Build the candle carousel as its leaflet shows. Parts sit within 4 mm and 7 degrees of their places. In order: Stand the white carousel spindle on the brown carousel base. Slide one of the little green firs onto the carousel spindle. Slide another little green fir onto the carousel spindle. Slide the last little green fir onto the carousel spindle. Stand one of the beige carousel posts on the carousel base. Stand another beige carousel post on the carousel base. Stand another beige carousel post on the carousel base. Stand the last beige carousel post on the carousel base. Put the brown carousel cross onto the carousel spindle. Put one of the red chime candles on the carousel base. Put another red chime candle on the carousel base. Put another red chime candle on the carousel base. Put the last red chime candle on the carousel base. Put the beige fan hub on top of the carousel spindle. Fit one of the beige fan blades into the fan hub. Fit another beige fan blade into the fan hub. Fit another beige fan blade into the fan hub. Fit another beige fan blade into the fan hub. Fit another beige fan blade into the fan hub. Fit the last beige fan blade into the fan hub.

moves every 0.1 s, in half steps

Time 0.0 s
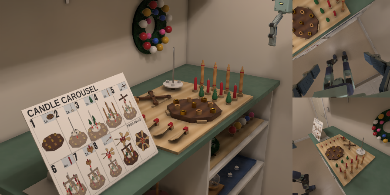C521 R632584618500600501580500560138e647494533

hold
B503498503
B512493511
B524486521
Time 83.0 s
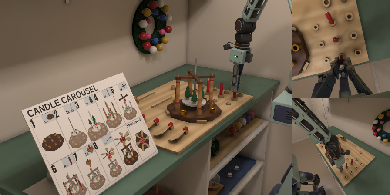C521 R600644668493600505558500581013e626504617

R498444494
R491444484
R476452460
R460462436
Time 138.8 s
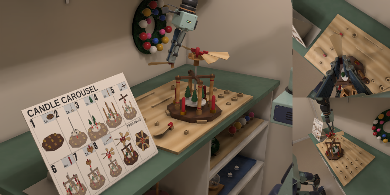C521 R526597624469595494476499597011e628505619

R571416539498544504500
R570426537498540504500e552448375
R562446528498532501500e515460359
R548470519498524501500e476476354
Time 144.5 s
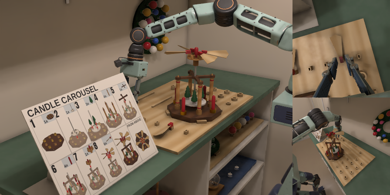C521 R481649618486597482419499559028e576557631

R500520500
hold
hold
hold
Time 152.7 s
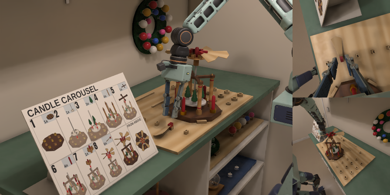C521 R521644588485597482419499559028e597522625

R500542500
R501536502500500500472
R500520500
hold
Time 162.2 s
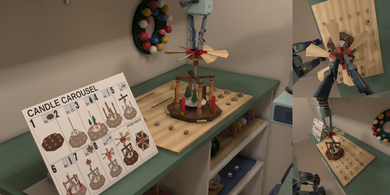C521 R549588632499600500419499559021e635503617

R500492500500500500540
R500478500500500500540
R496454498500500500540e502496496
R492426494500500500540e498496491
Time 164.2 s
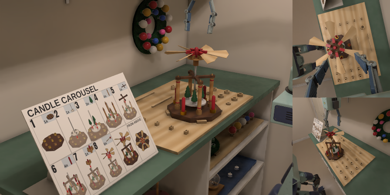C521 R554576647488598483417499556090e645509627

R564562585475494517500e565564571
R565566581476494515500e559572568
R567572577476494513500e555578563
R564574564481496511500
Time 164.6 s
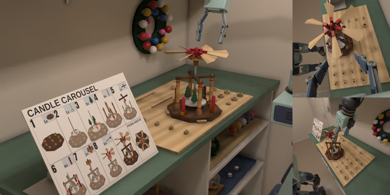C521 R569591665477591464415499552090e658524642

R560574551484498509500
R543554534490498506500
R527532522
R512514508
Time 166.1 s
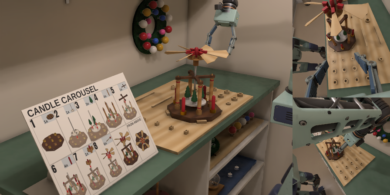C521 R580604674473586456414499551090e666535649

done
